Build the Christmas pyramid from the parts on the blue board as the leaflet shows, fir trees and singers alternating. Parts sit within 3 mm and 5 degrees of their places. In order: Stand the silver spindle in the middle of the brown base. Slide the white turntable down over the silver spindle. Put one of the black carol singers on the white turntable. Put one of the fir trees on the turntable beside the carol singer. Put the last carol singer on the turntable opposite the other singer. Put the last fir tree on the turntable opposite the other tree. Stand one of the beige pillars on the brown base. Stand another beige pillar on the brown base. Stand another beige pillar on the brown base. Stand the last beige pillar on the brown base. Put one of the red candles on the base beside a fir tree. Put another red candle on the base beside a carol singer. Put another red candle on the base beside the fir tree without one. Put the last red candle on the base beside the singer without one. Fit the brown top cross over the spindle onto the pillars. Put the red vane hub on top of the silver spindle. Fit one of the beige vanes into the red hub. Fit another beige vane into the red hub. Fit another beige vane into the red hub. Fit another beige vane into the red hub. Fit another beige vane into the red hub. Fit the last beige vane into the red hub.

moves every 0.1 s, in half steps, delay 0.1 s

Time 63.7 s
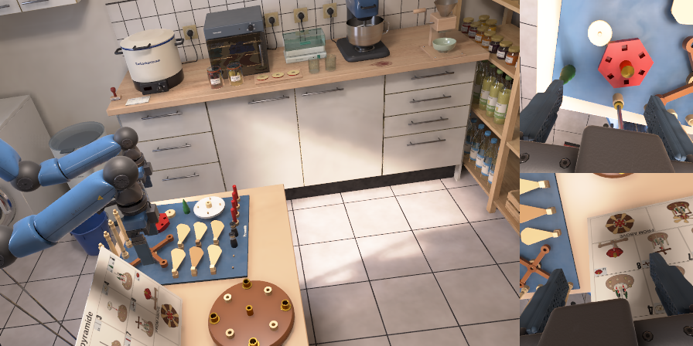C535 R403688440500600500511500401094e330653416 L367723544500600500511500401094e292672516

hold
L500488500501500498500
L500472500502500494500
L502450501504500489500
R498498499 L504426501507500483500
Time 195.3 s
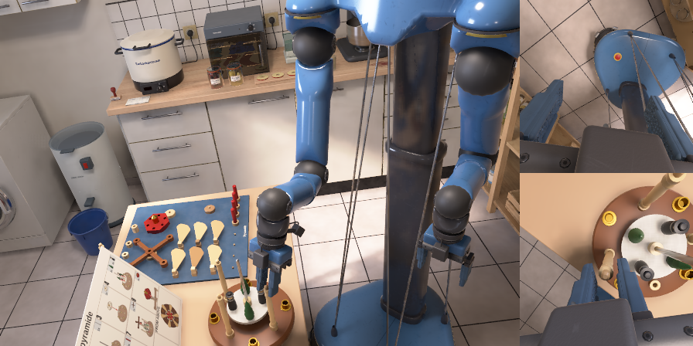C535 R473712419481595476422500563026e509690502 L582727431500600500424500565094e625685497

R506464516498500499500
R500474520496502500500
R488482536494506504500
R476484557493508506500
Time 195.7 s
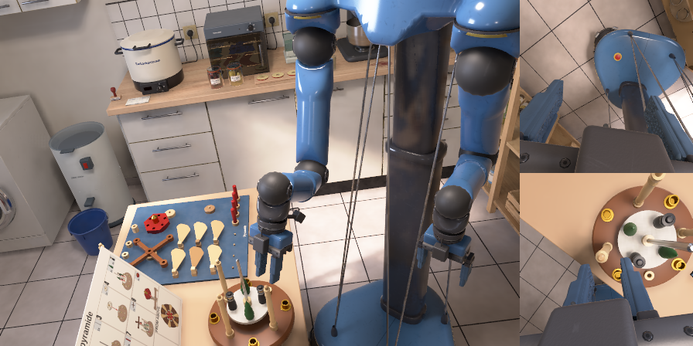C535 R474705423480594473423501564034e509690502 L582727431500600500424500565094e625685497

R461480572493510506500
R447476579494514504500
R430476572497516503500
R418478560499514502500
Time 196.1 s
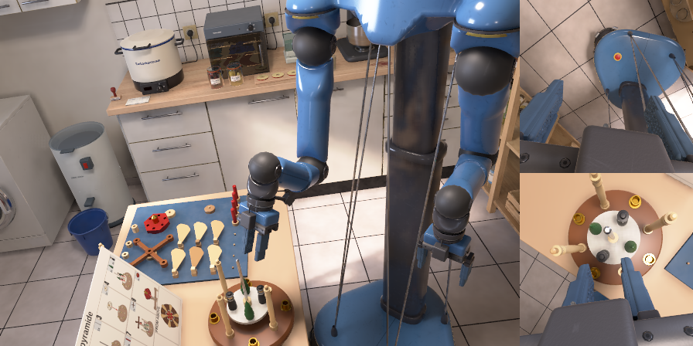C535 R464700439474592471429502570034e510693512 L582727431500600500424500565094e625685497

R409478547501514503500
R402480537501514503500
R400480532501514503500
R399480529498514504500
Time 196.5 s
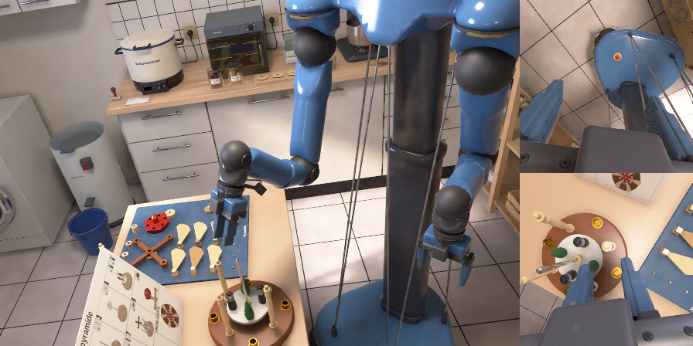C535 R443696449470592473437502577034e504692512 L582727431500600500424500565094e625685497

R399482529498514504500
R399484529501514503500
R399490529502512501500
R399496529503512499500
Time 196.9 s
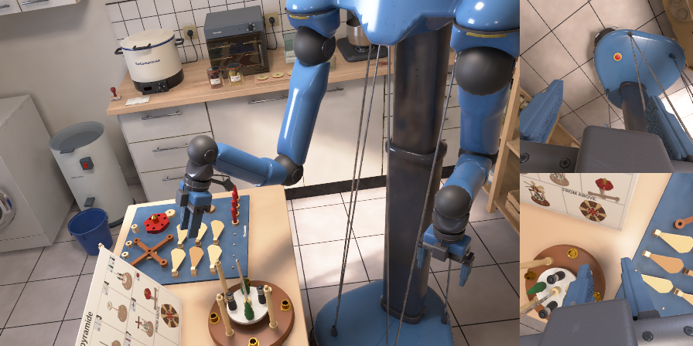C535 R421692456466591477445501583034e492688509 L582727431500600500424500565094e625685497

R401506530503514499500
R403514531503514497500
R403520531503514497500
R403524531501514498500
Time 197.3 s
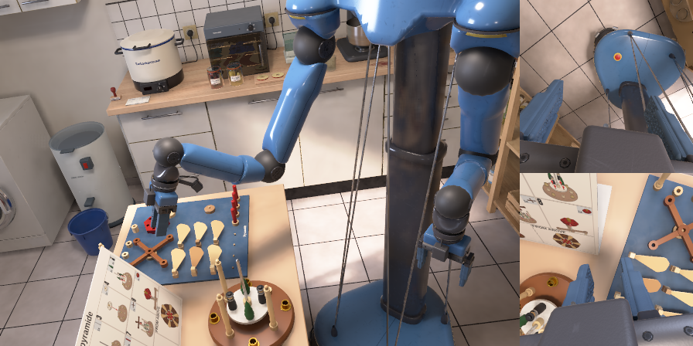C535 R398694462466592482454500589034e479682507 L582727431500600500424500565094e625685497

R404530529499514502500
R403532526498512504500
R404532527499512502500
R404530527501514503500
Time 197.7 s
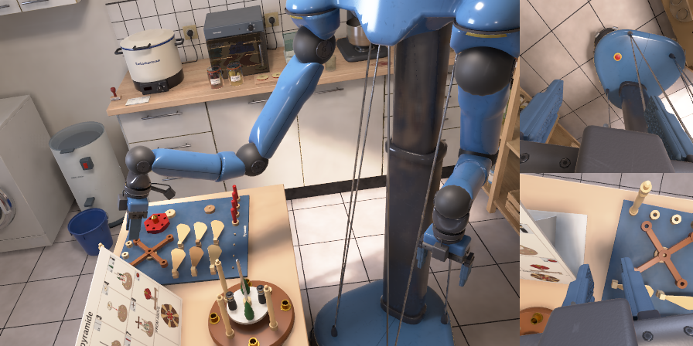C535 R377701469465592485463501593034e468675508 L582727431500600500424500565094e625685497

R408530524500514504500
R415528523498512504500
R435522519498508504500
R458512512499506502500
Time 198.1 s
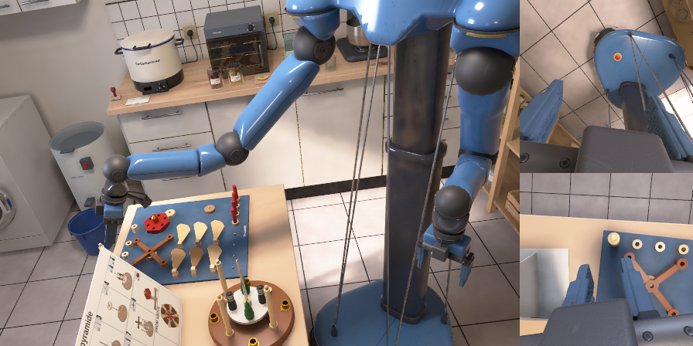C535 R357707475462592488472501596034e455664508 L582727431500600500424500565094e625685497

R480506506
hold
R501500498
hold
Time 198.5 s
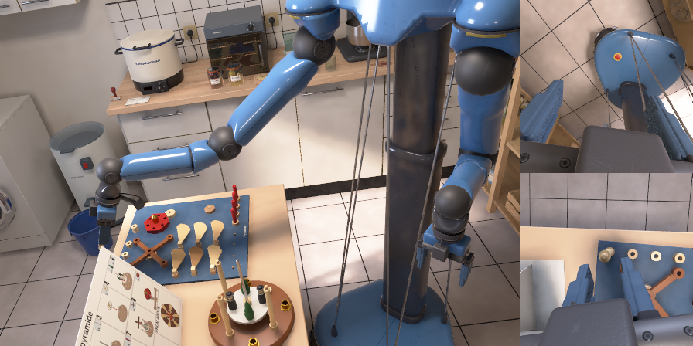C535 R353709476462592489474501596034e451659508 L582727431500600500424500565094e625685497

R499502497
R494514495501500503500
R487526494
R485534493
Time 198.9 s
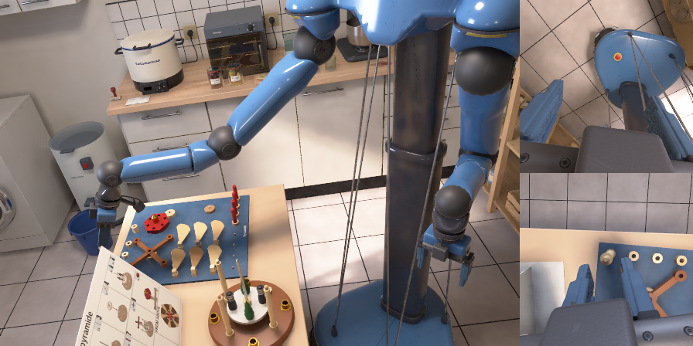C535 R352711475461591489474500596034e451659508 L582727431500600500424500565094e625685497

R483536494
R485534495
R488526497
R494514499
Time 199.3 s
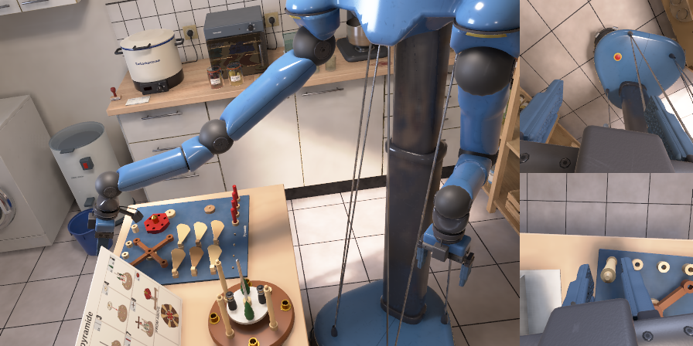C535 R348719474461591489474500596034e446652506 L582727431500600500424500565094e625685497

hold
hold
R503500499500500500466
hold
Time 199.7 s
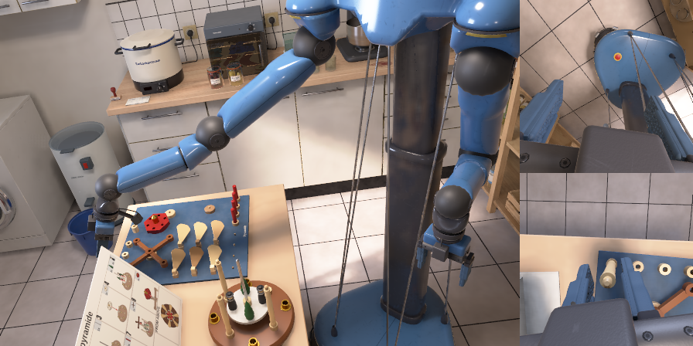C535 R348720474461591489474500596034e445649506 L582727431500600500424500565094e625685497

R500498500
hold
hold
hold
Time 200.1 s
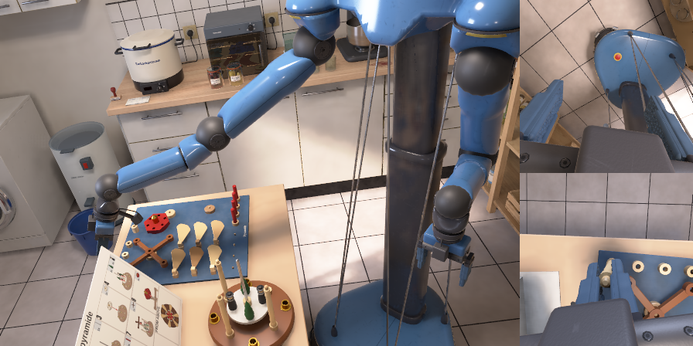C535 R348720474461591489474500596014e445649506 L582727431500600500424500565094e625685497

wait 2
R500496500 L500494500
R500482500e502484501 L500482500e500482500
R500466500e502468501 L500466500e500464500
R502454501e502462501 L502456501e500458500
R502454501e504466502 L502456501e500460500
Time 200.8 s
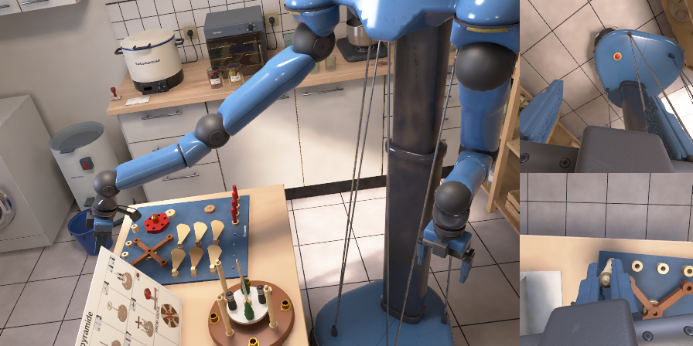C535 R348716474461591489474500596014e445645506 L582723431500600500424500565094e625681497

R502462501e500462500 L500462500e500460500
R500478500e498464499 L500478500e502466501
Re500480500
hold
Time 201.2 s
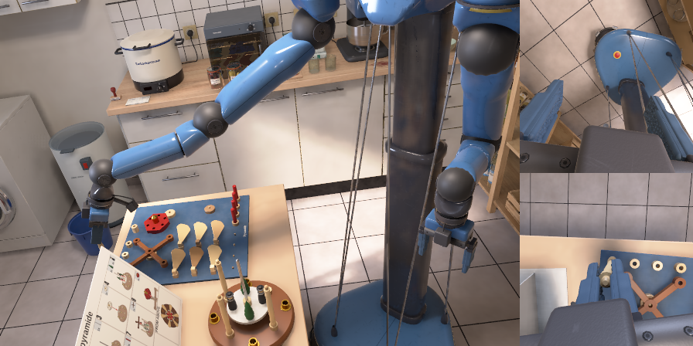C535 R348708474460591489474500596014e445637506 L582715431500600500424500565094e625673497

hold
hold
hold
R504478500
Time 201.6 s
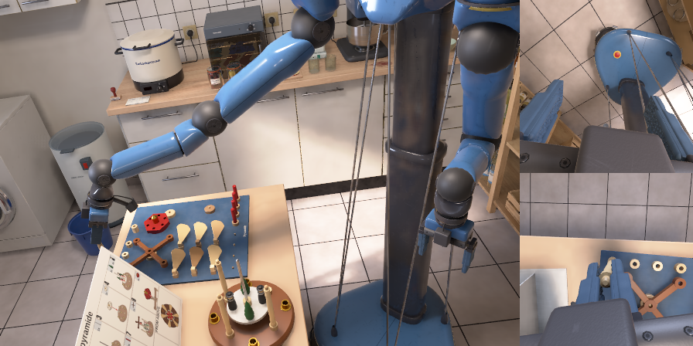C535 R348708474461591489474500596014e445637506 L582715431500600500424500565094e625673497

R510462498
R529466498500498500500
R552476497500496500500
R577488495500494500500
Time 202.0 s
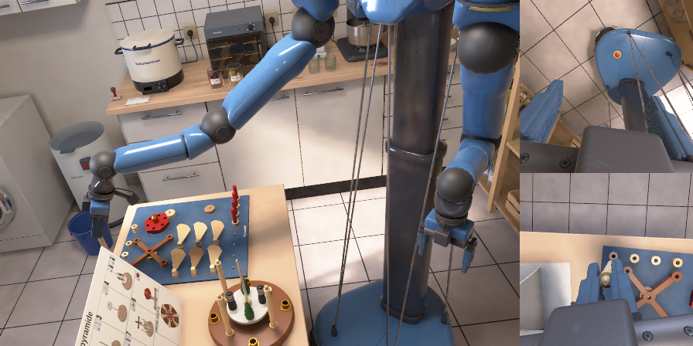C535 R352701474461591489473500596014e449644507 L582715431500600500424500565094e625673497

R597498493500492500500
R609506492500492500500
R609508492500492500500
R607508491501490498500
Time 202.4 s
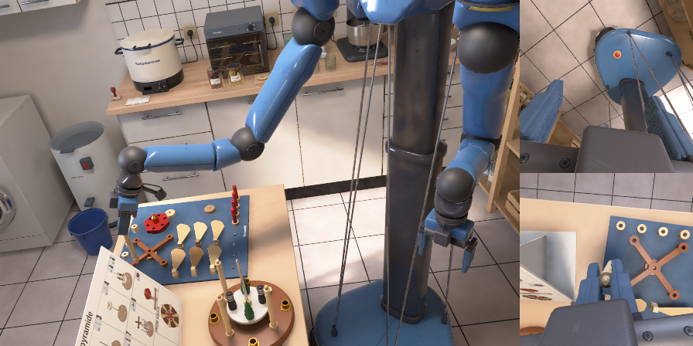C535 R374701472461591486467500594014e467663510 L582715431500600500424500565094e625673497

R606508493501490498500
R607508491501492498500
R607508491500492500500
R609508492500492500500
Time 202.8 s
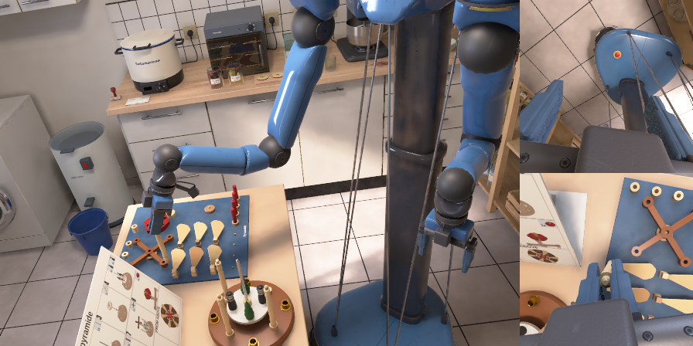C535 R397702471462591484461499592014e484674514 L582715431500600500424500565094e625673497

R609506492501492498500
R607506491501490498500
R607508491498490499500
R606508493498492499500
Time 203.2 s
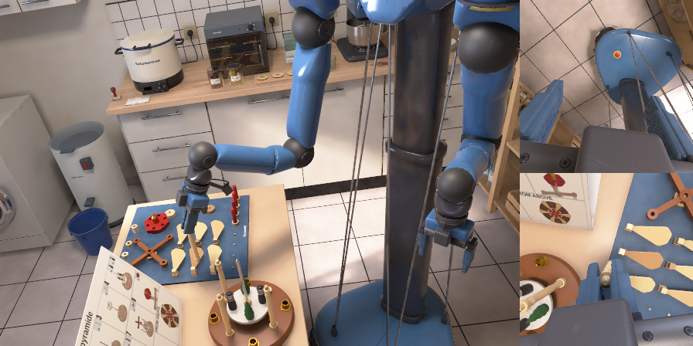C535 R421703469463591482455499589014e502681520 L582715431500600500424500565094e625673497

R606508493501492498500
R607508487501490498500
R605510481500490500500
R601512466500490500500
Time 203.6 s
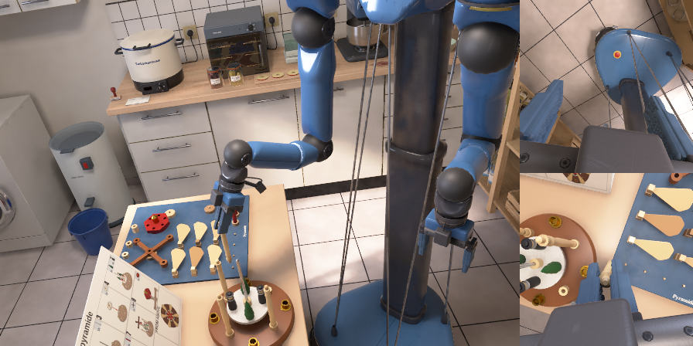C535 R445705467464591479449500586014e517683528 L582715431500600500424500565094e625673497

R590516451501490498500
R575520435499490497500
R560522424499492497500
R542518431500494500500
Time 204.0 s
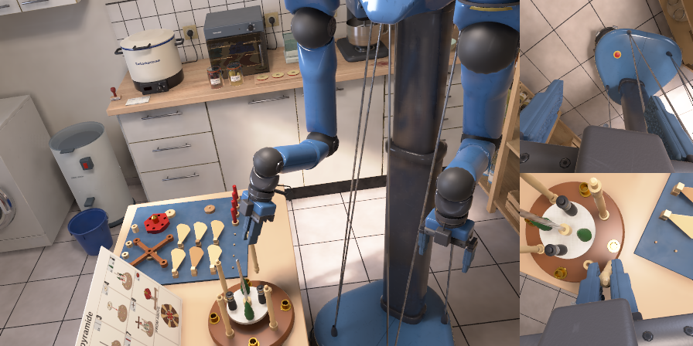C535 R463708455466591477443500582014e521683533 L582715431500600500424500565094e625673497

R526512448500494500500
R514508473
R504502491
R500500500
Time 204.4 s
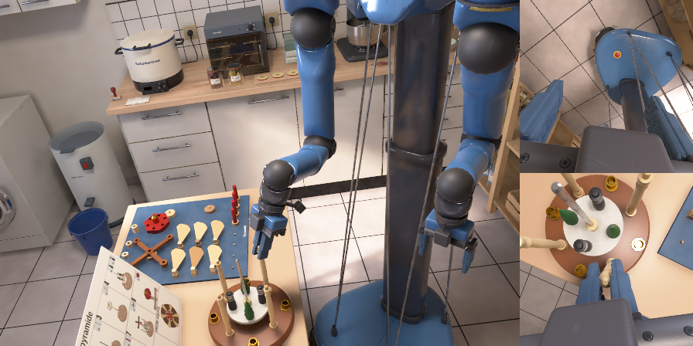C535 R468711446467591476440499580014e519683529 L582715431500600500424500565094e625673497

hold
hold
R499502502498500499500
R501504503
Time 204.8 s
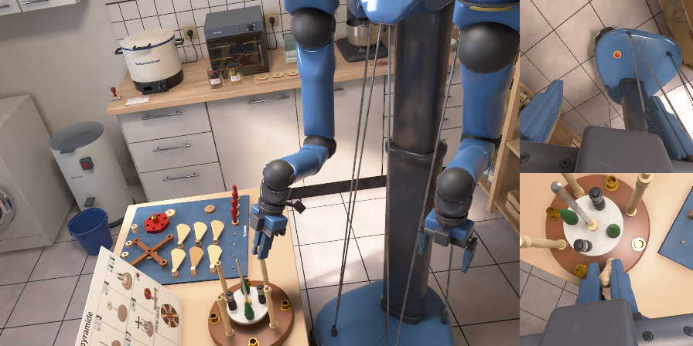C535 R468711446467591476440500580014e519683529 L582715431500600500424500565094e625673497

R501508503
R500510500
R500512500
R500514500
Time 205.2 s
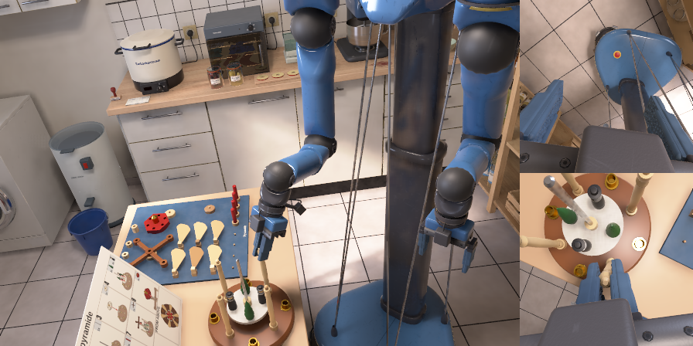C535 R468713446467591475440500580014e519683530 L582715431500600500424500565094e625673497

R500516500
R500516500
R502510501
hold
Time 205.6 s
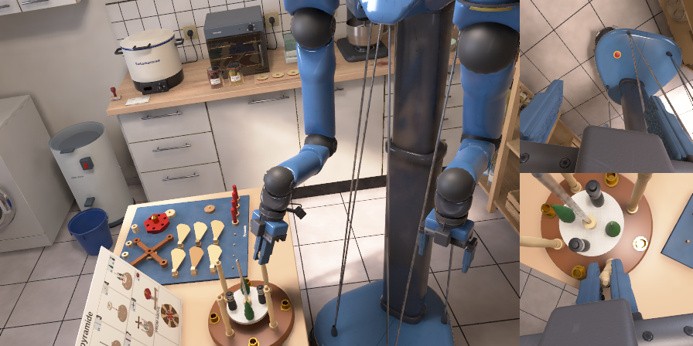C535 R468716446467591475440500580014e520683531 L582715431500600500424500565094e625673497

R500502500
hold
hold
hold
hold
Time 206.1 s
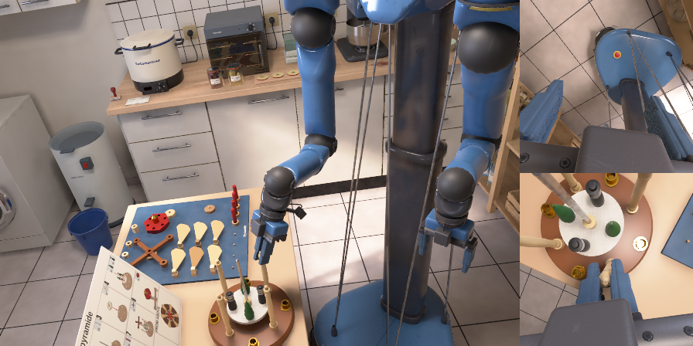C535 R468716446467591475440500580014e520683531 L582715431500600500424500565094e625673497

hold
R500502500500500500513
hold
hold
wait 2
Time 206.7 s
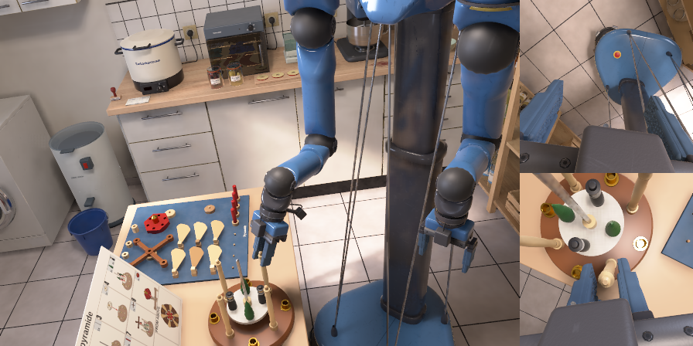C535 R469717446467591475440500580027e520683531 L582715431500600500424500565094e625673497

hold
hold
hold
hold
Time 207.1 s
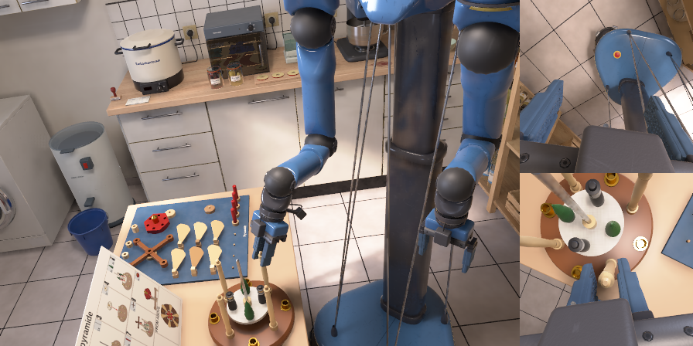C535 R468717446467591475440500580027e520683531 L582715431500600500424500565094e625673497

R506484505
R511466509
R514458513
R513458515501500498506
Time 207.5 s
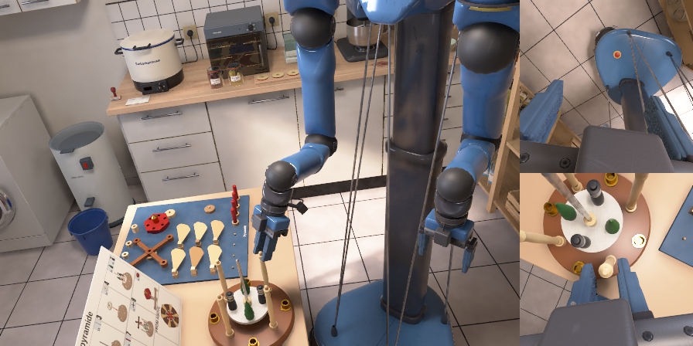C535 R470712448467591475440500580027e520683532 L582715431500600500424500565094e625673497

R508466521501502498500
R497476531501504498500
R482486554502506495500
R471492575505510494500
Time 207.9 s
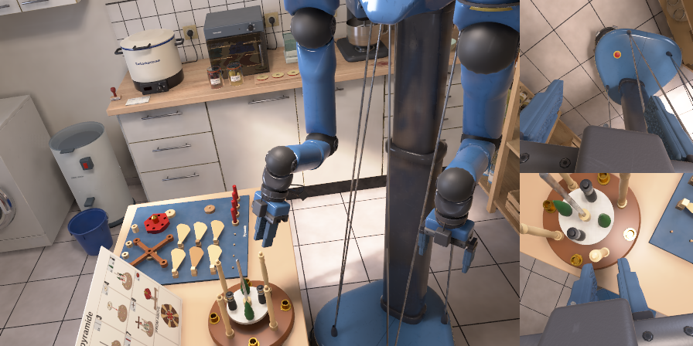C535 R471705454468592476442501581032e521683533 L582715431500600500424500565094e625673497

R465492592506512492500
R462492599506512492500
R460498603506514492500
R460506603507514490500
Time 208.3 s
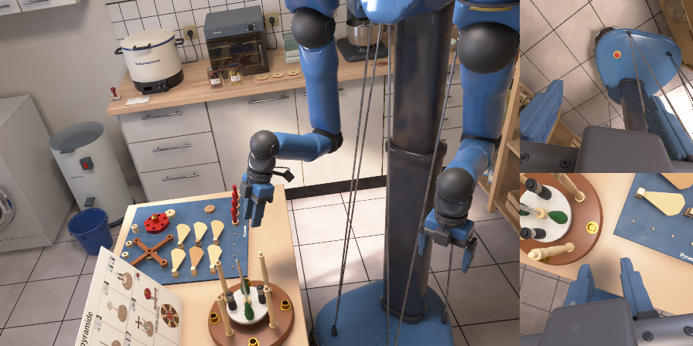C535 R463703474472594482449501586033e526683538 L582715431500600500424500565094e625673497

R461518601507514490500
R463530597507514490500
R462542595506512492500
R463550591506512492500
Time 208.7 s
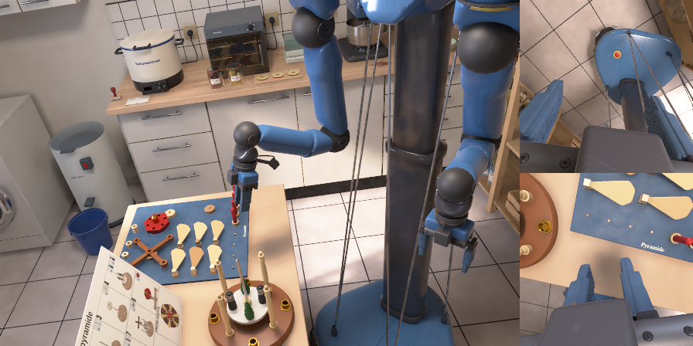C535 R454708496479597489459502591033e531682538 L582715431500600500424500565094e625673497

R466556590507514490500
R465558587507514490500
R467558584504512491500
R469554578504512491500
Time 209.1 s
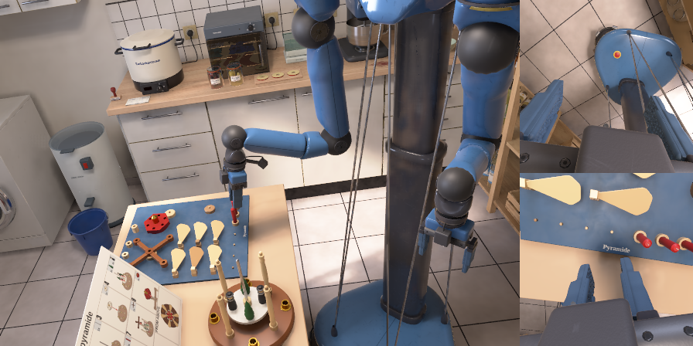C535 R447721516486599494468501595033e532683534 L582715431500600500424500565094e625673497

R475544561505510494500
R481528542503506497500
R492514523
hold
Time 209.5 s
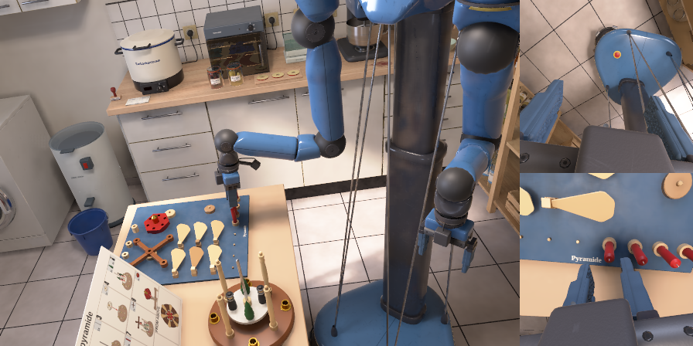C535 R442729528490599496474501596033e527683532 L582715431500600500424500565094e625673497

hold
hold
hold
hold
R496514498503500499500
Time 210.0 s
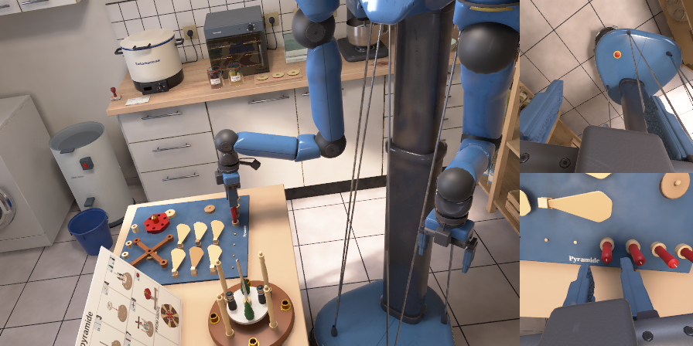C535 R442729528490599496474501596033e527683532 L582715431500600500424500565094e625673497

R496530498
R496536500
R496538500
R496534498
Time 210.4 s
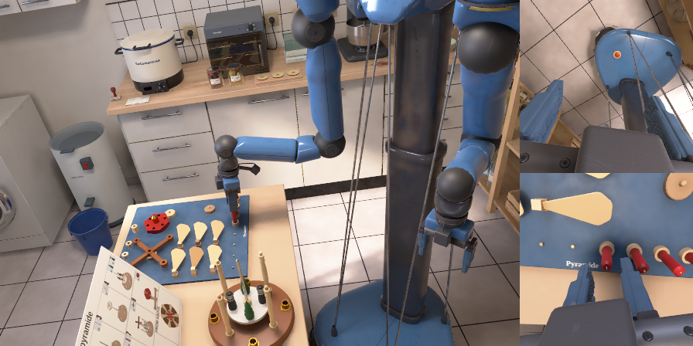C535 R442734528490599498474500596033e527683532 L582715431500600500424500565094e625673497

R496526498
R498514499
hold
hold
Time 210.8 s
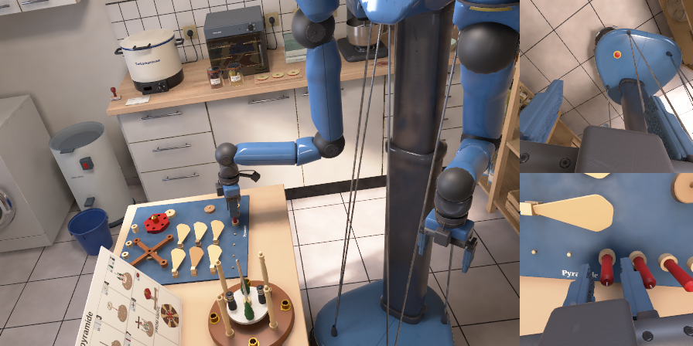C535 R441740528490599498474500596033e526683532 L582715431500600500424500565094e625673497

R500500500500500500468
hold
hold
hold
hold
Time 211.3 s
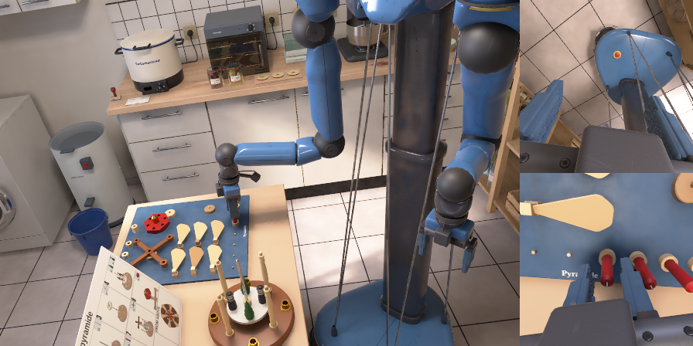C535 R441740528490599498474500596027e526683532 L582715431500600500424500565094e625673497

hold
hold
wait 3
R500482500
R501464498
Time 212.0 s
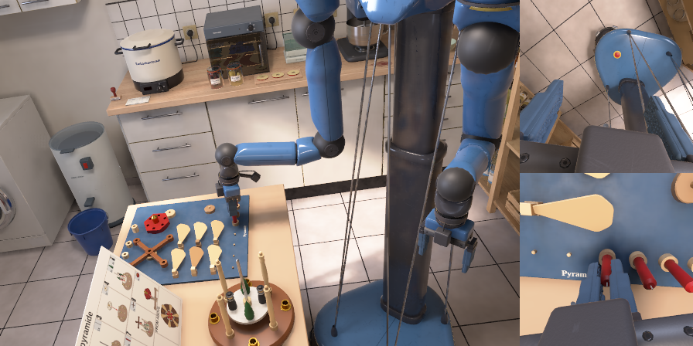C535 R441740528490599498474500596013e526683532 L582715431500600500424500565094e625673497

R498462490
R495466476500502500500
R490474449500504500500
R483480425500504500500
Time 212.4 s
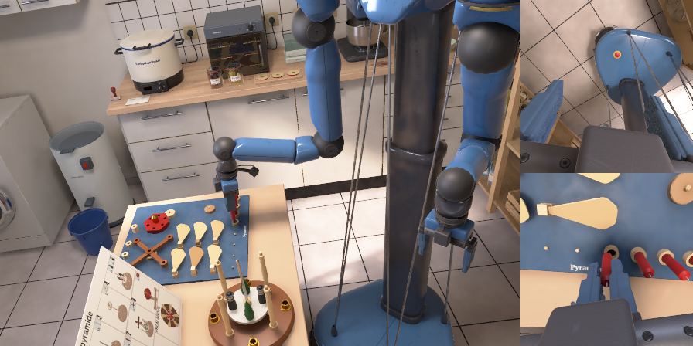C535 R440733525490599498474500597013e525683532 L582715431500600500424500565094e625673497

R480482408499504497500
R478480398498504499500
R477478395500506500500
R477478395498506499500
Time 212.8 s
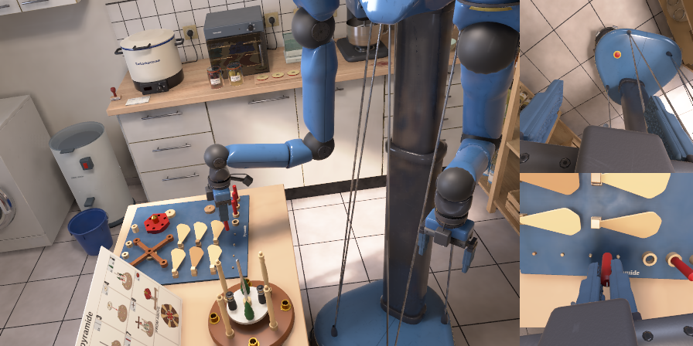C535 R436728506490600498477499597013e517683531 L582715431500600500424500565094e625673497

R477478395498504499500
R479480396498504499500
R477480395497506501500
R476478397499506502500
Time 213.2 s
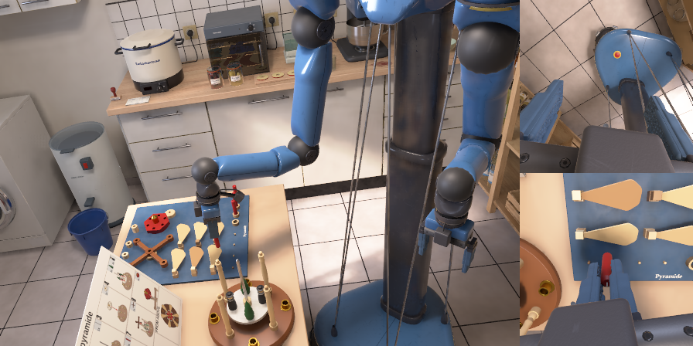C535 R431724482491600499482499598013e504682522 L582715431500600500424500565094e625673497

R478478398500504500500
R479478396498504499500
R479478396498504499500
R479480396500504500500
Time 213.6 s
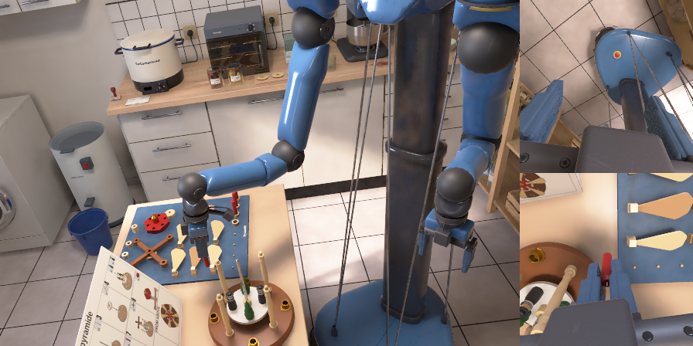C535 R426719459490600499486499599013e493676509 L582715431500600500424500565094e625673497

R486482395499504502500
R495486395497504501500
R504492394
R513494394
